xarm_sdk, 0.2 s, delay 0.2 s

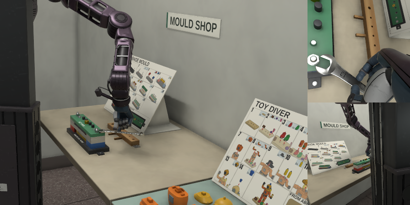R -186 -451 74, -40 10 -91, 89 -21 -41, 4, tips 15 25 91, 16 46 91, 6 38 53, -8 34 49, -17 32 45. Base. Camera -1621 -584 594, 96 0 -27, 1 -100 4
arm.set_servo_cartesian([-185.7, -451.1, 74.0, -156.0, 0.0, 76.5])
arm.set_gripper_position(42)
arm.move_thumb(14.9, 25.3, 91.0)
arm.move_index(15.7, 45.8, 90.9)
arm.move_middle(5.6, 37.9, 52.9)
arm.move_ring(-7.7, 34.0, 48.6)
arm.move_little(-17.1, 32.5, 44.9)
base.move(0.0, 0.0, 0.0)

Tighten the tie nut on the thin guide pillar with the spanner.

arm.set_servo_cartesian([-186.5, -443.8, 73.4, -156.0, 0.0, 76.5])
arm.set_gripper_position(0)
arm.move_thumb(15.2, 28.5, 89.0)
arm.move_index(16.5, 41.4, 89.2)
arm.move_ring(-7.9, 34.2, 48.3)
arm.move_little(-16.7, 32.4, 45.2)
base.move(0.0, 0.1, 0.0)
